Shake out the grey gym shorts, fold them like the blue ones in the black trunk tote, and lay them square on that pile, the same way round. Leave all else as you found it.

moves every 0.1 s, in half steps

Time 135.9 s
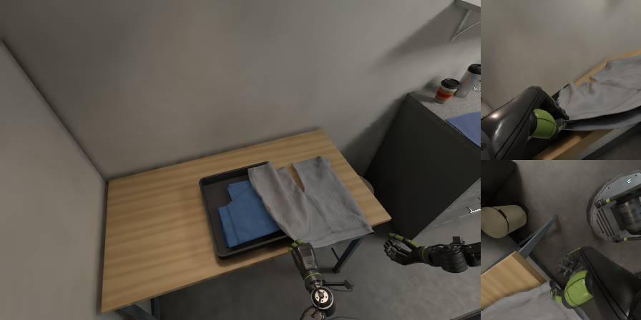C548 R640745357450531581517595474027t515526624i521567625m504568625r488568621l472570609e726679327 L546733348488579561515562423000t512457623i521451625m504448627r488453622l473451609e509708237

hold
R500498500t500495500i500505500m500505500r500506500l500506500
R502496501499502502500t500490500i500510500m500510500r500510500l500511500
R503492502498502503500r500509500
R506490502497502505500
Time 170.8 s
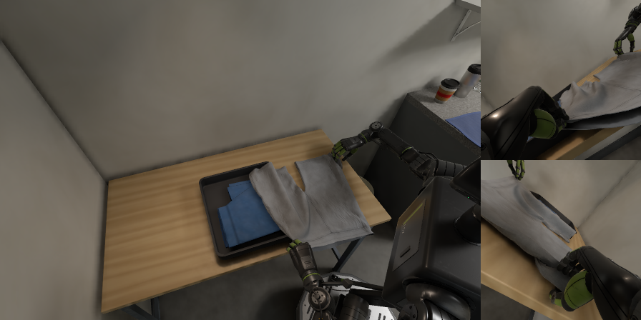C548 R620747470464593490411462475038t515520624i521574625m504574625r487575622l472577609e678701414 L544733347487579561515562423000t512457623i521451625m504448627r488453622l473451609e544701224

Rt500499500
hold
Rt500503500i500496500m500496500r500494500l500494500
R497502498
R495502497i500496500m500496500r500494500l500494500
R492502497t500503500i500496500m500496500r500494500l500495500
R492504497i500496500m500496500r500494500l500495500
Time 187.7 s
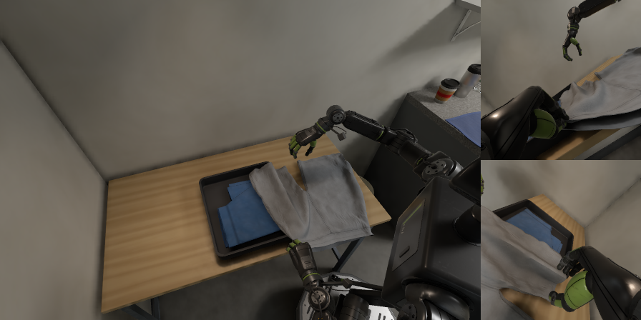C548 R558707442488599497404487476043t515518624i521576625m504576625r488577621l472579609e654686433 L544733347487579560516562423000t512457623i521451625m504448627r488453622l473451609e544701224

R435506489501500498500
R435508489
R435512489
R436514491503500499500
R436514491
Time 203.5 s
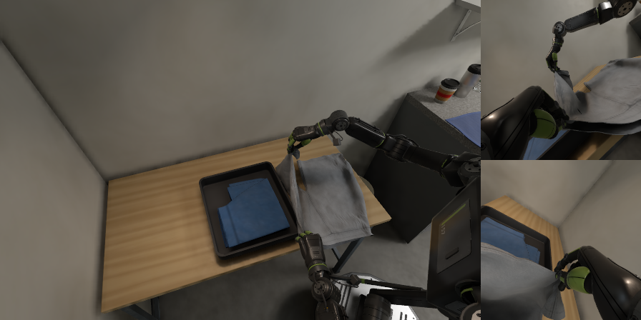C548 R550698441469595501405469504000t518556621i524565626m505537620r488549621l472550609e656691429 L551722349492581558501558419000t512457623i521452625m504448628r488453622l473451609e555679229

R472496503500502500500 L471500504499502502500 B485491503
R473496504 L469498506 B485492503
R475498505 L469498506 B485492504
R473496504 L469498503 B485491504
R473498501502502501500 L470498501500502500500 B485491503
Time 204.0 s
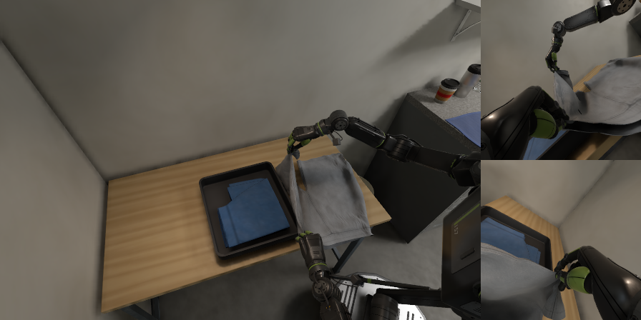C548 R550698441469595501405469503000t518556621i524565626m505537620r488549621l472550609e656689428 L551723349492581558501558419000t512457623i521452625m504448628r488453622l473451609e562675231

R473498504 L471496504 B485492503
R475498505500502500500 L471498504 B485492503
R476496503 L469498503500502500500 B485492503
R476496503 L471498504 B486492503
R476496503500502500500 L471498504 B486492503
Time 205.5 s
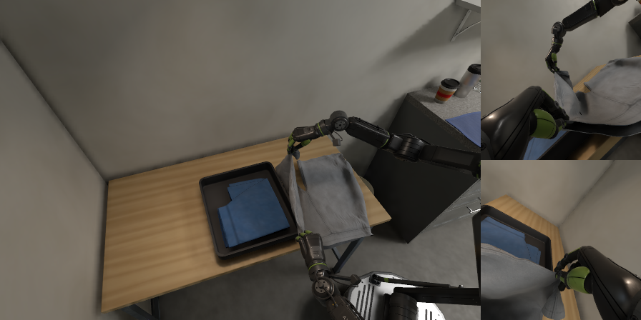C548 R550699441469595501405469504000t518556621i524565626m505537620r488549621l472550609e657681421 L551723349491581558501559419000t512457623i521452625m504448628r488453622l473451609e581667239

R487496501 L483498503 B491495502
R487498501 L486498503 B492495502
R489498502 L487498501 B493496502
R490496500499502502500 L489496502500502500500 B493496502
R490496500 L487498501 B494497501
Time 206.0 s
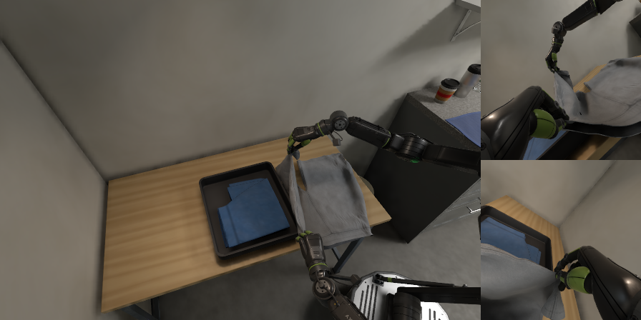C548 R550699441469595501405469504000t518556621i524565626m505537620r488549621l472550609e657679419 L551723349492581558501559419000t512457623i521452625m504448628r488453622l473451609e585667242

R494496501 L492496502 B495497501
R494496501 L493498500 B496498501
R496498499 L494498501 B496498501
R498496499 L496498499 B497498500
R501496498 L498498499
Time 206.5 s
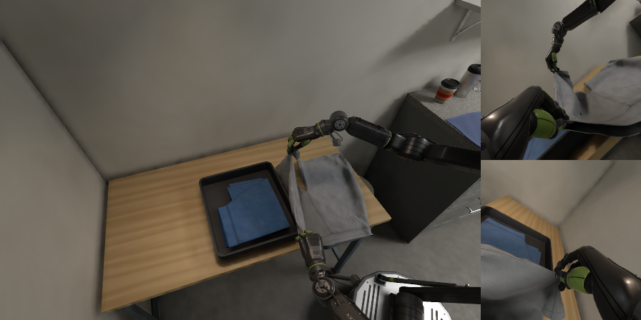C548 R550698441469595501405469504000t518556621i524565626m505537620r488549621l472550609e658677417 L551723349492581558501559419000t512457623i521452625m504448628r488453622l473451609e588666244

R502498501 B499499500
hold
hold
hold
hold
hold
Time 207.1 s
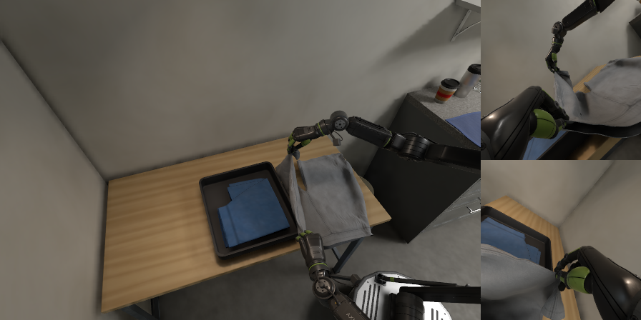C548 R550699441469595501405469504000t518556621i524565626m505537620r488549621l472550609e658677417 L551723349492581558501559419000t512457623i521452625m504448628r488453622l473451609e588666244

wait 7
L503496499
R506496499 L504494501
R509494501 L509492501499502502500
R512492503500498500500 L513490502
R515488506 L516486501501504503500
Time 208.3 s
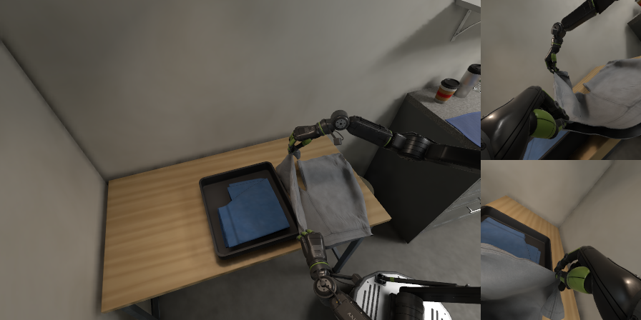C548 R551698441469595501405469503000t518556621i524565626m505537620r488549621l472550609e659677418 L553722349492581558500558419000t512457623i521452625m504448628r488453622l473451609e588666243

R518486505499498502500 L518484502499504504500
R522486507501496503500 L521480505499506504500
R523486509 L525478505499506504500t510460474
R528484509499496502500 L530478506499508504500
R531484511499496502500 L533476505499508504500
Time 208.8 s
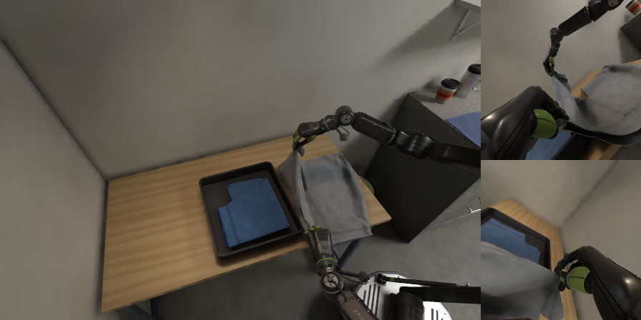C548 R556695444468595500405468500000t518556621i524565626m505537620r488549621l472550609e663678421 L558717351492581558493558419000t512457623i521452625m504448628r488453622l473451609e588662242

R533486512499494502500 L536476508498508506500
R535486512502494501500 L538476509500508507500
R537488513501494503500 L540480508500510507500
R539492514 L540482508500510507500
R540494513499496502500 L540486508498510506500
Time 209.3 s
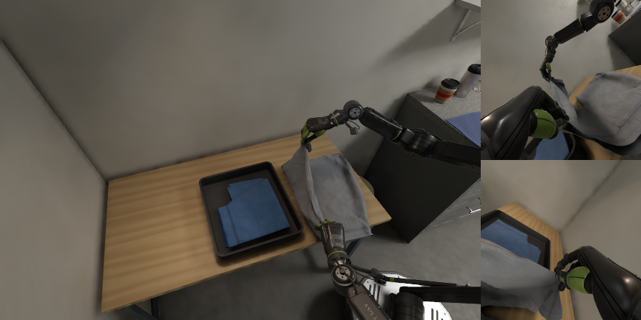C548 R565692447466594499406466496000t518556621i524565626m505537620r488549621l472550609e670680426 L568712354492581559483557419000t512456623i521452625m504448628r488453622l473451609e588659241

R540496513499494502500 L540490508498508506500
R541500514499492502500 L542492509500508507500
R541502514501490503500 L545494509501510506500
R543504512501490503500 L545494509501510506500
R544508513500492500500 L545496509503508507500
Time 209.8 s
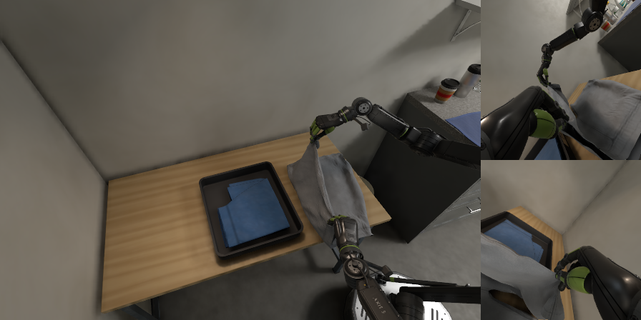C548 R576693451465593496407464489000t518556621i524565626m505537620r488549621l472550609e679683429 L579710356492580559474555421000t512456623i521452625m504448628r488453622l473451609e587658241

R546510514499492502500 L547496510502508508500
R544512513499490502500 L547496510500510507500
R544514513499490502500 L545494512501510506500
R544516513499492502500 L544496510501508506500
R544516513499492502500 L543496508501508506500
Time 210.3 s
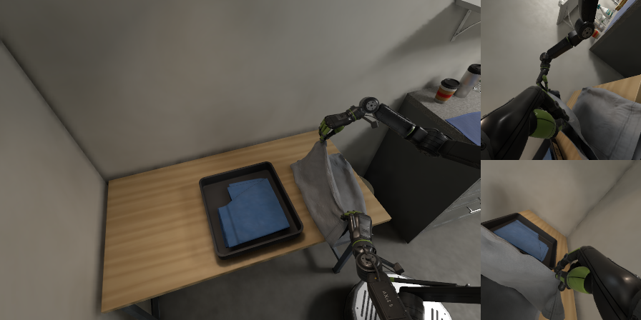C548 R588697455464593492409463481000t518556621i524565626m505537620r488549621l472550609e688686432 L591710360492579560464554424000t512456623i521452625m504448628r488453622l473451609e587659243

R544516510501492503500 L542498506502508508500
R544516510502492501500 L542500506502508508500
R542518509500492500500 L540502508503508507500
R542520509499492502500 L540506508503508507500
R542522509499492502500 L540512508503506507500
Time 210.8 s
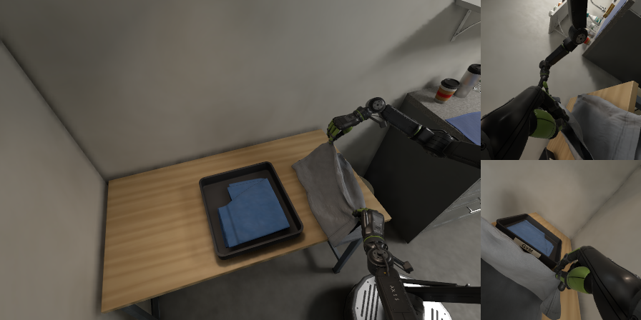C548 R599703459463592490411462475000t518557621i524565626m505537620r488549621l472550609e696689432 L602711363491578562455553428000t512456623i521452625m504448628r488453622l473451609e586661246

R544524510499492502500 L540514508503506507500
R543524508499492502500 L540518505503508507500
R542526506499492502500 L537522506503508507500
R540528508500492500500 L535522505503506507500
R539528507500492500500 L533522505504506505500
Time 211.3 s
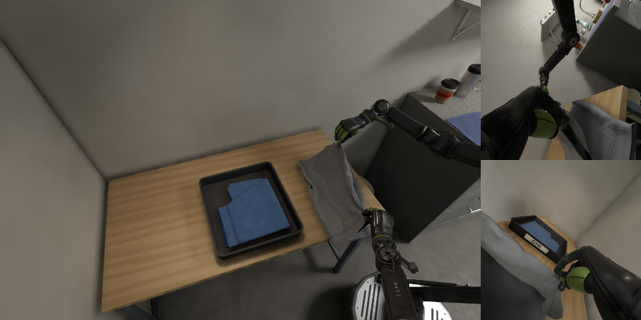C548 R610710462463592486414460468000t518557621i524565626m505537620r488549621l472550609e703692432 L612717366490576564448551432000t512456623i521452625m504448628r488453622l473451609e587669250

R534528506499492502500 L531524504503506507500
R533528505499492502500 L528524505503506507500
R531528504500492500500 L527522504503506507500
R529528503500492500500 L522522503503506507500
R527526504501492503500 L521522502503506507500
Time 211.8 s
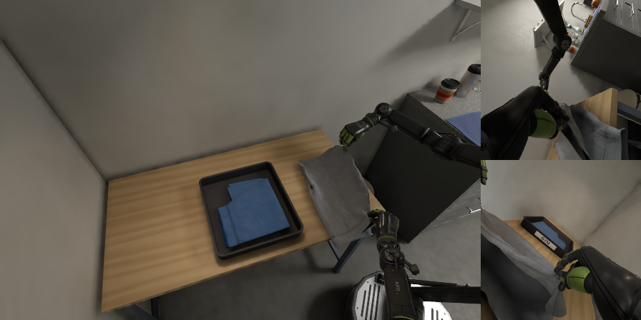C548 R619719464463591483417459462000t518557621i524565626m505537619r488549621l472550609e707693431 L619724368489574567441549436000t512456623i521452625m504448628r488453622l473451609e589676253

R525528502499492502500 L521524502503506507500
R525530502499494502500 L519524501503504507500
R522528503499494502500 L518522502502504504500
R519526501499494502500 L516522501502504504500
R516522498499494502500t505529479 L512520501501504506500
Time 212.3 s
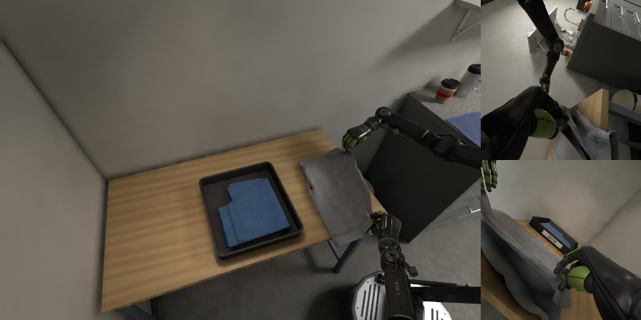C548 R625727465462590479420457458000t515571614i524557623m505537620r488549621l472550609e707695431 L624730369489572568436547439000t512456623i521452625m504448628r488453622l473451609e591683255

R513520499500494500500t505516488 L510518500502504504500
R510516500502496501500i497486494 L508516498502504504500
R508514498502496501500 L507514497
R508510498 L504510498501502503500
R507506497500498500500t502494502i497498500m499507503r500502500l501503500 L504506498
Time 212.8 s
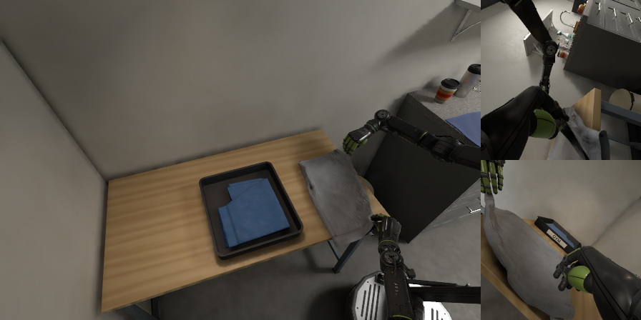C548 R627732466462590478422456454000t515572613i524553622m505537620r488549621l472550609e705695430 L626735370488571569433546442000t512456623i521452625m504448628r488453622l473451609e593687256

R505504496t502493502 L503504499
R502502497t502492503i497499500m499507503 L501502498502500501500
Rt503503497i499492496m499503501
Rt502496502i500496497m499505502
Rt501488507i500501499m498508503
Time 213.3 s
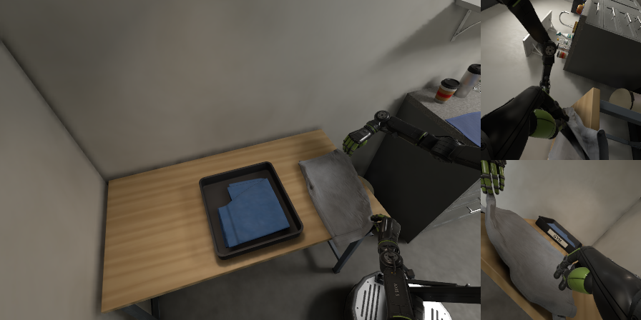C548 R628733466462590478423456454000t514569612i523553622m505539619r488551621l473553609e705695430 L626736370488571570432546442000t512456623i521452625m504448628r488453622l473451609e593688256

Rt500481510i500508501m498510504
Rt499477512i501510502m498510505r500501500
R502492497t498468513i502514503m497514505r499509502l498508502 L502500497
R503486492499502497500t496453512i503522503m498530506r499520502l497521503
R503474488503506492500t496445507i501529502m498537503r500530500l500531500 L502504497502500501500
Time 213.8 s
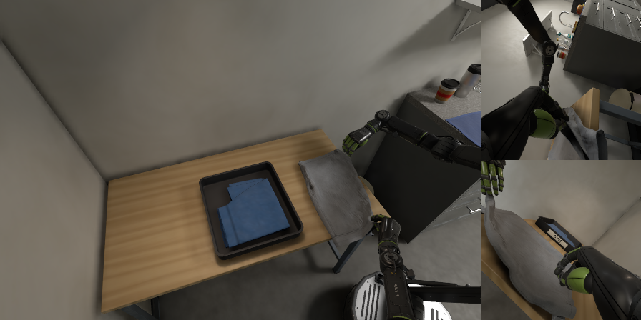C548 R628732465463590478422457455000t514548624i525567624m502553624r487560623l471562611e706695430 L626736370488571570432546442000t512456623i521452625m504448628r488453622l473451609e593688256

R504464483504510491500t498458502i499521500m499527501r500521499l501524499e544496503 L502508497503500502500
R505456479503512488500i498510500m501517499r501511499l502514498 L503510495504500501500
R506452477505514486500t502493499r501508499l501506499 L505510496504500501500
R504450476505514486500t502498499i498500501m502505500 L504510498504500501500
R504450476505514486500 L502510497504500501500
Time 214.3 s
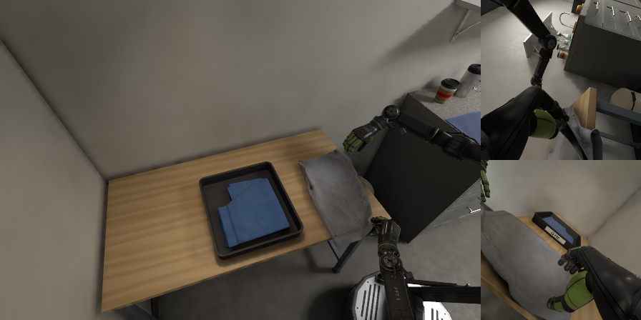C548 R629722460472595485413469462064t513507625i523587625m503585625r488585622l472588610e718693432 L627739370487568572432547444000t512456623i521452625m504448627r488453622l473451609e597694254

R502450475505514486500t501500499r500501500l500501499 L502512497504500501500
R502450475505514486500l500502499 L502512497505500503500
R504452476505514486500t501501500i500499500 L505512496506500502500
R504452476505514486500 L505512496504500501500
R504450476505514486500t501501500i499499500l499503499 L504512498504500501500
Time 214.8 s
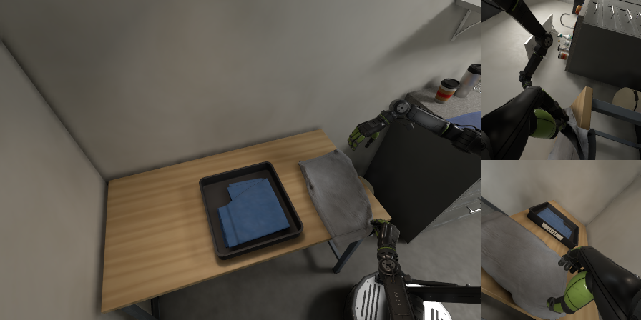C548 R630709455484598493405482473063t514508625i522586625m503586625r488586622l473587610e724685435 L628743369487565575432549445000t512456623i521452625m504448627r488453622l473451609e602700251

R504450476505514486500 L504510498
R504450476505514486500 L502510497504500501500
R501452477505514486500 L503512495504500501500
R503456478503512488500 L503510495504500501500
R502460479502510489500 L502508497503500502500
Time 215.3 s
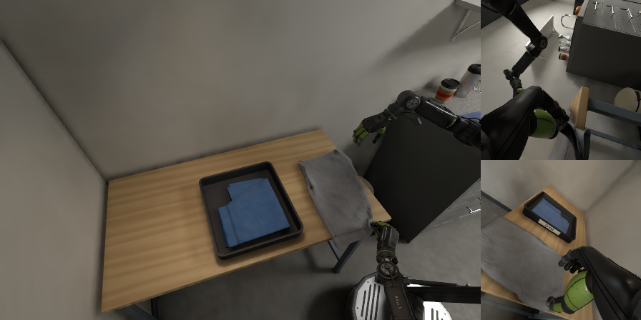C548 R631697449496600499401496485062t514508625i521586625m503586625r488586622l473587610e724678438 L629747369487563577431550447000t512456623i521452625m504448627r488453622l473451609e606705250

R503472485503508492500 L501506498
R501482491 L501504498502500501500
R502490494501502498500
hold
hold
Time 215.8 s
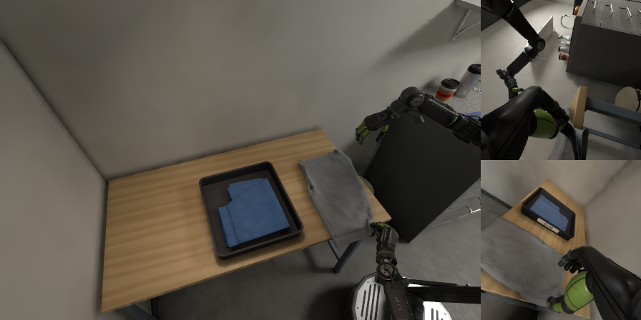C548 R632693447500600500401500490062t514508625i521586625m503586625r488586622l473587610e722676439 L629748369486562578431550448000t512456623i521452625m504448627r488453622l473451609e608706250

hold
R502498494 Lt509464479i497521489m501515491r500499500l499498500
R501498488499500502500 Lt506482491i499507496m500504495r499492500l498492501
R501496481 Lt504506500i500490500m500490499r500487500l499486501
R504496473499500502500 Lt503515501i500483501m501487499r500485500l500484500
R504496469501502503500 Lt504518502i499483500m501490498r500489500l501490499
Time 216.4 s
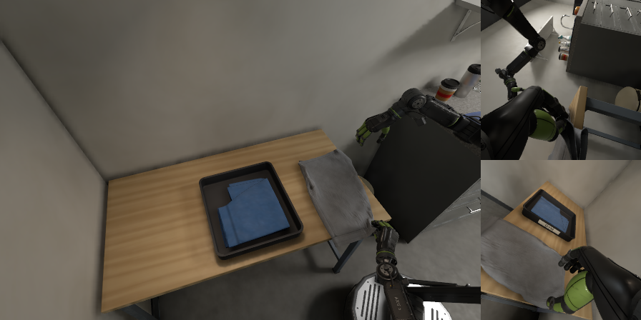C548 R632693444499600499401499490062t514508625i521586625m503586625r488586622l473587610e723676439 L629748369486562578431550448004t514460623i522444625m504440626r487441622l472439610e608706250

R504498466499502504500 L502498497t502514502l501494499
R503498463 L504496491t501504501i500497500m500499500
R503498463501502503500 L504494483i500501500
R504498466501502503500 L505490475t500498500
R504498466499500504500 L505486467m500501500
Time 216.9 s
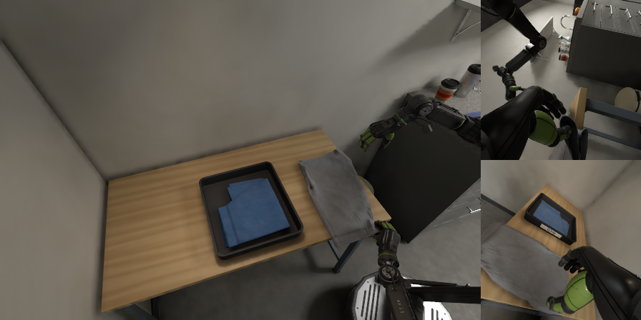C548 R633693435496600500400496491062t514508625i521586625m503586625r488586622l473587610e727676438 L629747366486562578431550448022t516472625i521435625m504435626r487435622l472433609e608705247

R505496465499500504500 L506484466
R505496465 L506482466
R502498465499502502500 L505480467
R502498465499502504500 L504478469
R504498466 L501476470
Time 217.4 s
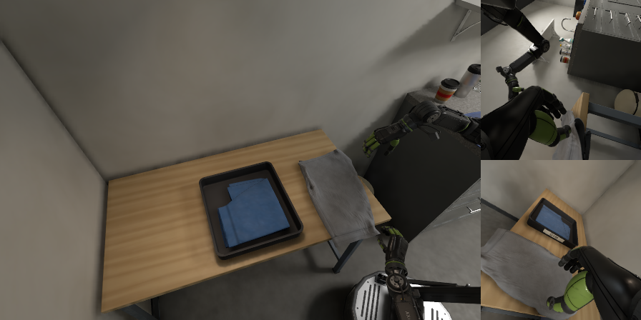C548 R633693426493600499401493492062t514508625i521586625m503586625r488586622l473587610e730676437 L631742358486562578431550448021t515471624i521435625m504435626r487435622l472433609e608701238

R505498472501502503500 L501476470
R503498478 L500480476
R502498487 L500486486
R500498493 L500492493
hold
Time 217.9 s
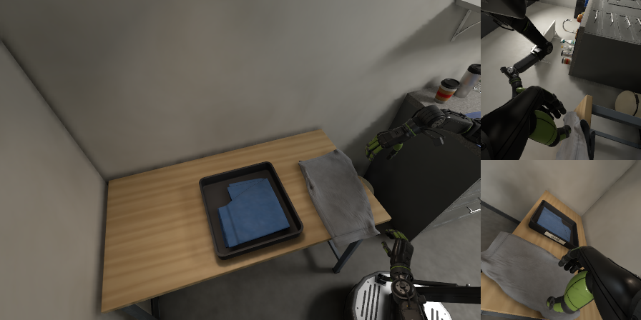C548 R634693422492600499401491493062t514508625i521586625m503586625r488586622l473587610e730676437 L631738353486562578431550448021t515471624i521435625m504435626r487435622l472433609e607697233

hold
L501498498
R502496497499500502500t501497500i500502500m501502500r500503500l500504499 Lt500506500i500494501m500494500r500494500l500494500
R501496496 L499496497501498498500t500518500i500482500m500483500r500482500l500482500
R500498493499500504500i500502500 L498496496504498498500t500522500i500478500m500481500r501482500l500481501
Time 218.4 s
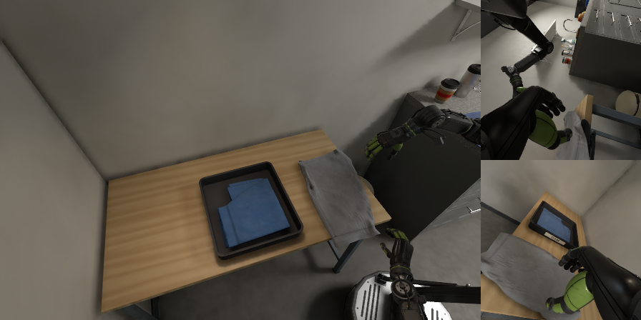C548 R634693422491600499401491493065t515507625i521587625m504587625r488588622l473589609e730676437 L631737353486562578432551448034t515477625i521428626m504429626r487428622l472425609e607698233

R500502490500500510500t500499500m500501500 L495492494507496497500m500483500r501486500l501487500
R500504486501500513500 L490490493508492496500r500491499
R499504480500502517500 L487486491512490493500l500497499
R496506478500502522500 L482484490513488492500
R494508474499502526500e530534474 L479482488516486491500r500499500
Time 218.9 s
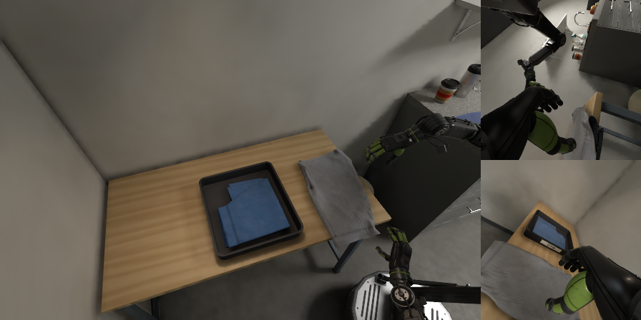C548 R632695417475597498403475494067t515506625i521588625m504588625r488589622l473590609e736680434 L627734351483555582439560448067t515494624i521412625m504412626r487412621l473411609e615702228

R493508471500502529500 L478480490518484491500
R494510469500502529500 L476480489520484489500
R494510469500502529500 L476480489520484489500
R493510471501502530500 L476480489520482489500
R493512471501502530500 L476480489520482489500
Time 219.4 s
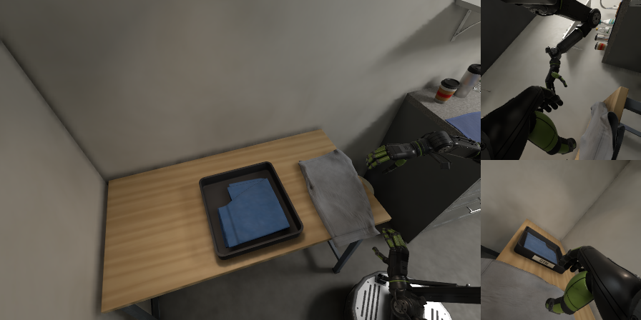C548 R629697410449586499414449496067t515506625i521588625m504588625r488589622l473590609e743695422 L620728349475541588454575452067t515494624i521412625m504412626r487411621l472410609e631710224

R494512469500502529500 L476480489518484488500
R491512470500500529500 L476480489518484488500
R491512470499500530500 L476480489518482491500
R491512470499502530500 L476480489518482491500
R491514470500502529500 L476480489520484489500
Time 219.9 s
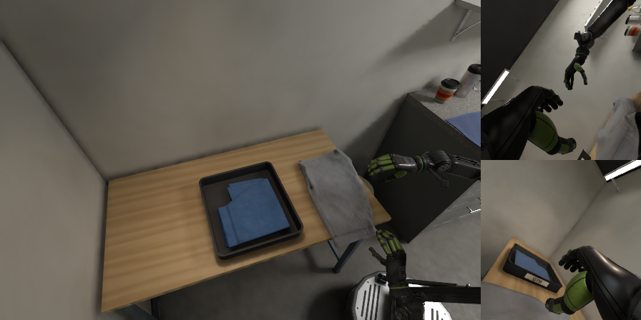C548 R626700401427568499432427498067t515506625i521588625m504588625r488589622l473590609e748708405 L614722346466529589469586460067t515494624i521412625m504412626r487411621l472410609e645716224

R490514472500502529500 L478482490520484489500
R490514472500502529500 L477482491517484490500
R489512470501502530500 L477480491517484490500
R489512470501500530500 L477478491520484489500
R489514470499500530500 L475480490520482489500
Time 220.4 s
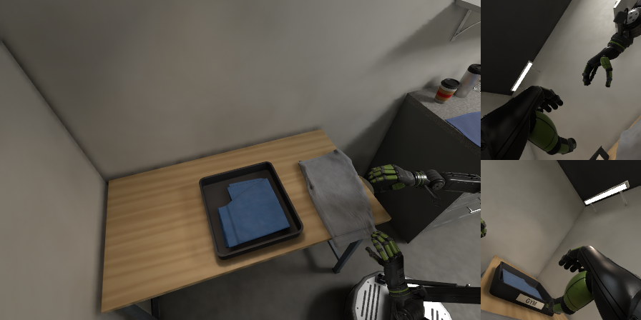C548 R623703394411545500455411498067t515506625i521588625m504588625r488589622l473590609e751712396 L607717343455517588483595473067t515494624i521412625m504412626r487411621l472410609e656720228

R489514470499502530500 L475482490518482488500
R489512470499502530500 L477480491518484488500
R487512472500500529500 L477480491518484491500
R487512472500500529500 L477480491518484491500
R489512473498502528500 L478482493517486490500
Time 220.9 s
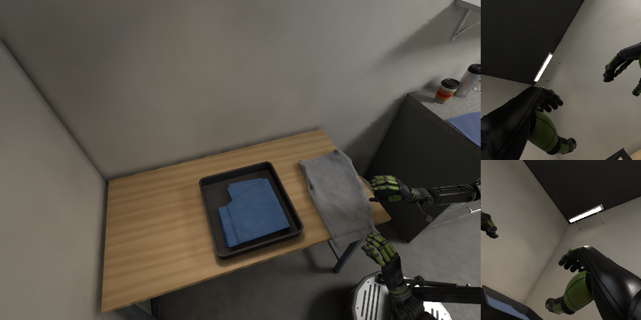C548 R620706386402519501481402500067t515506625i521588625m504588625r488589622l473590609e746716395 L601711341444508582496599488067t515494624i521412625m504412626r487411621l472410609e666724236

R490510476499502523500 L483484493514486490500
R492508480499500519500 L485486494512488493500
R493506486500500514500 L489490495509492494500
R495504489500500510500 L492494497508496496500
R496502492501500506500 L494494498504496498500
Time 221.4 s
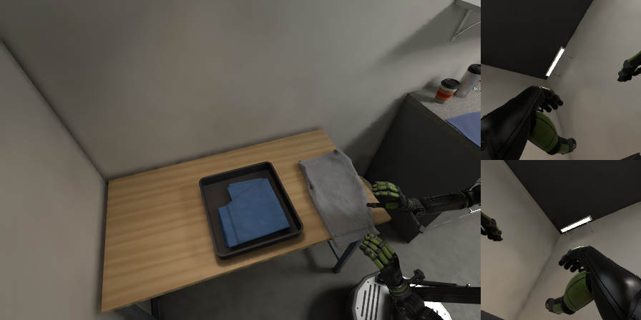C548 R618707382400504502496400501067t515506625i521588625m504588625r488589622l473590609e740720391 L598708340438504578502600497067t515494624i521412625m504412626r487411621l472410609e672726242

hold
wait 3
L500500500
R499500502 L499500502
hold
hold
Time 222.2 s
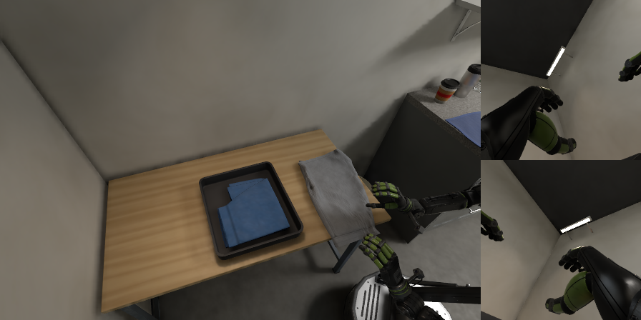C548 R618708382400504502496400500067t515506625i521588625m504588625r488589622l473590609e739720391 L597708340437504577502600497067t515494624i521412625m504412626r487411621l472410609e672726243

hold
B500502498
B499507490
L498500499 B499515479
B499524467
B499532457
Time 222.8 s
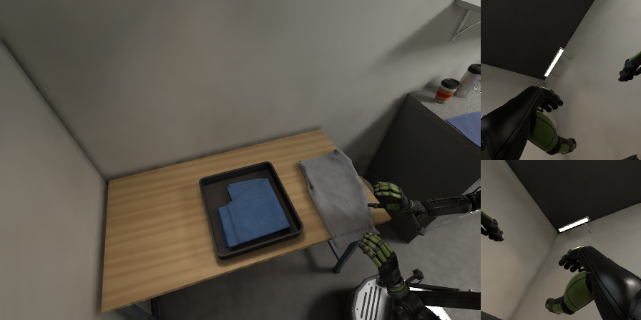C548 R620708382400504508497400501067t515506625i521588625m504588625r488589622l473590609e741720383 L597708341441504581502600497067t515494624i521412625m504412626r487411621l472410609e666726239

B499539448
B499545441
B500550434
B500553428
R497500501500500500500 B500556424
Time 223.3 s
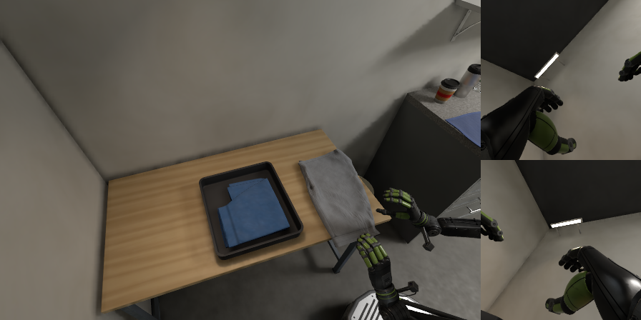C548 R625707375404503528497400501067t515506625i521588625m504588625r488589622l473590609e745720349 L594708340459504591501600497067t515494624i521412625m504412626r487411621l472410609e638726226

B500558422
B501559421
B501558422
B500556424
B500552429
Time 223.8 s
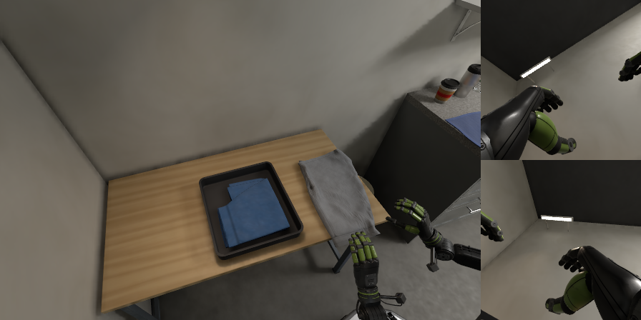C548 R631708365418503557497400502067t515506625i521588625m504588625r488589622l473590609e738720306 L591708342490504599500600496067t515494624i521412625m504412626r487411621l472410609e600726220

B500548435
B499544441
B499537450
B499530459
B499523469
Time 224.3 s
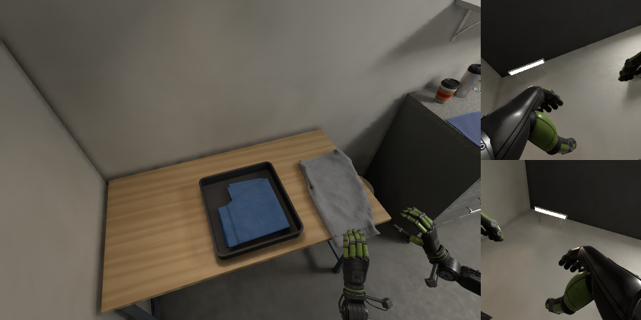C548 R633707358430503572498400503067t515506625i521588625m504588625r488589622l473590609e725720278 L589708343510503599500600497067t515494624i521412625m504412626r487411621l472410609e572726222

B499515479
B500507491
hold
hold
hold
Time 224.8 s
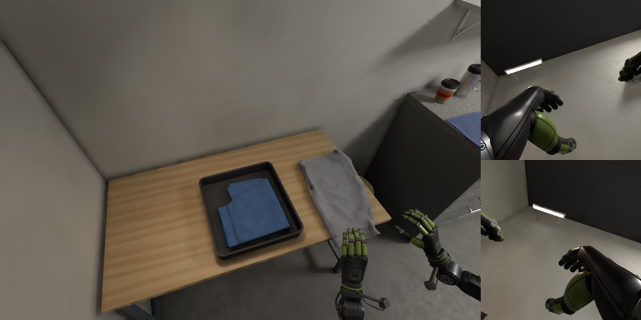C548 R634708357434503575498400503067t515506625i521588625m504588625r488589622l473590609e722720273 L589708344515504599499600496067t515494624i521412625m504412626r487411621l472410609e567726223

hold
hold
R498500499
R500508500e500508500 L500508500e500508500
R500520500e500520500 L500520500e500522500
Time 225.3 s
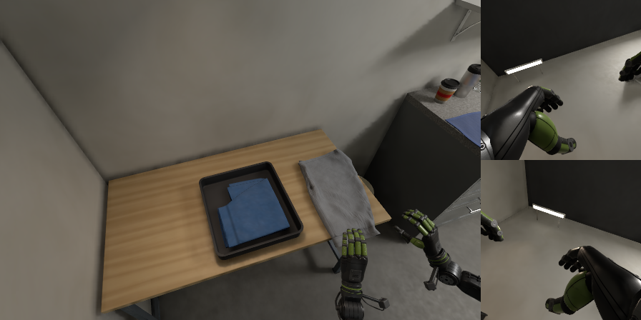C548 R634708357434503575498400503067t515506625i521588625m504588625r488589622l473590609e722721273 L589709344515504599499600496067t515494624i521412625m504412626r487411621l472410609e567727223

R499532502e500534500 L500530500e500534500
R499540502e500540500 L500540500e500540500
R500548500e499542502 L500548500e501542503
R498548499e500542500 L499548502e501542503
R498546499e500542500 L499546502e500542500
